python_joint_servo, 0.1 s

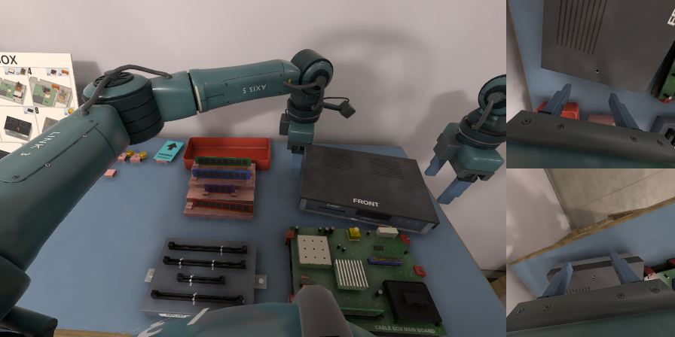R joints 109 44 -120 83 -75 75 -58, 532 -291 68, 2 -1 -100, -100 -4 -2, 70. L joints 88 10 -87 69 -94 91 -30, 537 14 72, 3 -1 -100, -100 -2 -3, 70. Torso joints 407. Base. Camera 110 19 439, 70 17 -69, 23 -97 0
right.servo_j([1.900, 0.774, -2.101, 1.455, -1.310, 1.303, -1.020])
right.gripper.move(0.070)
left.servo_j([1.530, 0.176, -1.510, 1.204, -1.643, 1.580, -0.528])
left.gripper.move(0.070)
torso.move(0.407)
base.move(0.000, 0.000, 0.000)

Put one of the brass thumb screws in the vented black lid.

right.servo_j([1.919, 0.709, -2.073, 1.412, -1.273, 1.343, -1.269])
left.servo_j([1.581, 0.254, -1.479, 1.265, -1.609, 1.643, -0.314])
